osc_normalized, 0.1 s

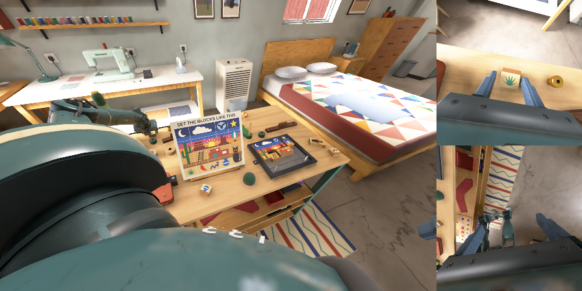R 356 -216 319, 0 0 -100, 0 -100 0, 110. L 361 791 30, 31 47 -83, 84 -54 0, 54. Base. Head 39 44. Camera 93 52 571, 56 46 -69, 64 -77 0

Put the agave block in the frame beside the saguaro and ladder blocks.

[0.000, 0.000, 0.000, 0.000, 0.000, 0.000, -1.00, 0.002, -0.002, -0.003, 0.000, 0.000, 0.000, 0.02, 0.000, 0.000, 0.000, 0.000, 0.000]
